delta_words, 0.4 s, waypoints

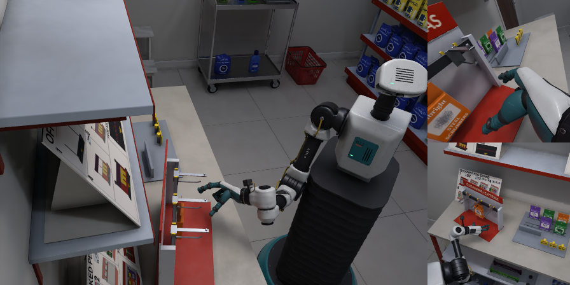R 81 1107 968, -81 50 -30, -35 0 94, 96, tips 15 -12 123, 24 106 124, 6 106 125, -10 40 66, -21 39 60. Base. Camera 1226, 6 65 76, 100 -10 0

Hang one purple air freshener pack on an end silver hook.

R right 2 up 1 near 2 tipaway 0t501500501i500500500m500500500r500500499l500500500 B498470456
